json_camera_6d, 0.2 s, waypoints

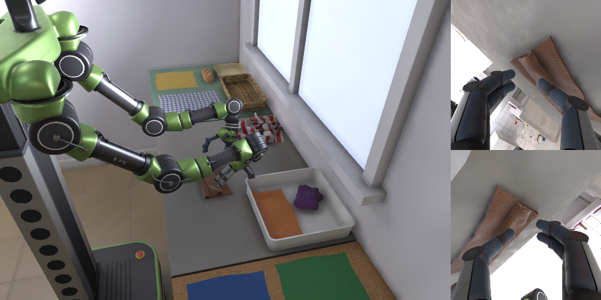R -21 127 1360, -68 68 27, -28 10 -95, 36, tips 0 -27 145, 12 25 147, -12 25 146. L -68 17 1505, -67 69 28, 67 72 -16, 35, tips 0 27 146, 12 -26 147, -12 -25 147. Base. Camera 975, -1 -80 -60
{"right": {"position": [-0.021, 0.127, 1.360], "rotation": [0.680, 0.723, -0.124, -0.282, 0.102, -0.954], "gripper": 0.036, "thumb": [0.000, -0.027, 0.145], "index": [0.012, 0.025, 0.147], "middle": [-0.012, 0.025, 0.146]}, "left": {"position": [-0.068, 0.017, 1.505], "rotation": [0.312, -0.078, 0.947, 0.671, 0.724, -0.161], "gripper": 0.035, "thumb": [0.000, 0.027, 0.146], "index": [0.012, -0.026, 0.147], "middle": [-0.012, -0.025, 0.147]}, "base": [0.000, 0.000, 0.000]}

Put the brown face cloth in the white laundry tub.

{"right": {"position": [-0.010, 0.114, 1.346], "rotation": [0.703, 0.699, -0.131, -0.304, 0.129, -0.944], "gripper": 0.037, "thumb": [0.000, -0.028, 0.145], "index": [0.012, 0.027, 0.147], "middle": [-0.012, 0.026, 0.146]}, "left": {"position": [-0.062, -0.003, 1.502], "rotation": [0.316, -0.128, 0.940, 0.733, 0.662, -0.157], "gripper": 0.041, "thumb": [0.000, 0.030, 0.146], "index": [0.012, -0.030, 0.147], "middle": [-0.012, -0.029, 0.147]}, "base": [0.000, 0.000, 0.000]}
